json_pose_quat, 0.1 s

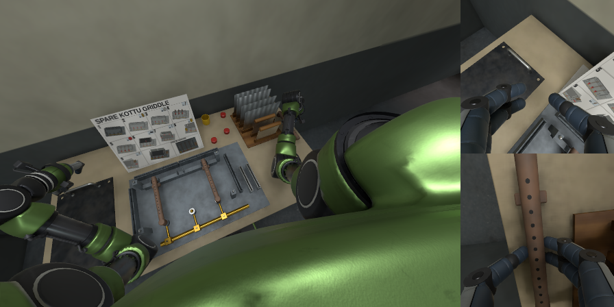R 511 -593 27, 0 1 -100, 2 100 1, 18, tips 0 -19 146, 12 16 147, -12 16 147. L 482 414 256, 47 31 -83, 62 -78 6, 30, tips 0 24 145, 12 -23 147, -12 -23 147. Base. Camera 93 -26 770, 44 -19 -88, -39 -92 0
{"right": {"position": [0.511, -0.593, 0.027], "rotation": [0.002, -0.010, -1.000, -0.005], "gripper": 0.018, "thumb": [0.000, -0.019, 0.146], "index": [0.012, 0.016, 0.147], "middle": [-0.012, 0.016, 0.147]}, "left": {"position": [0.482, 0.414, 0.256], "rotation": [0.069, -0.901, -0.321, -0.283], "gripper": 0.030, "thumb": [0.000, 0.024, 0.145], "index": [0.012, -0.023, 0.147], "middle": [-0.012, -0.023, 0.147]}, "base": [0.000, 0.000, 0.000]}

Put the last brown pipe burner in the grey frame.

{"right": {"position": [0.511, -0.593, 0.035], "rotation": [0.000, -0.013, -1.000, -0.004], "gripper": 0.000, "thumb": [0.000, 0.005, 0.134], "index": [0.012, -0.004, 0.139], "middle": [-0.012, -0.001, 0.139]}, "left": {"thumb": [0.000, 0.025, 0.145]}}
